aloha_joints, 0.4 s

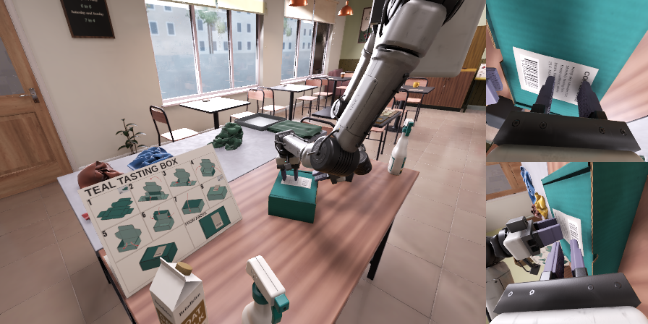R joints 19 15 -112 91 -47 -93 23, 216 -3 133, 88 6 -47, -47 -2 -88, 14. L joints 16 9 -58 82 27 -89 -32, 325 9 112, -18 -1 -98, 98 6 -18, 41. Torso joints 721. Base. Camera 165 884 613, 36 -82 -44, -92 -39 -3
[0.288, 0.155, -1.018, 1.434, 0.478, -1.558, -0.563, 0.43, 0.325, 0.255, -1.954, 1.595, -0.813, -1.623, 0.405, 0.15, 0.721, 0.000, 0.000, 0.000]

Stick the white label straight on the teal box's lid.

[0.211, 0.203, -1.092, 1.555, 0.273, -1.467, -0.451, 0.43, 0.276, 0.424, -1.989, 1.854, -0.936, -1.725, 0.332, 0.64, 0.721, 0.000, 0.000, 0.000]
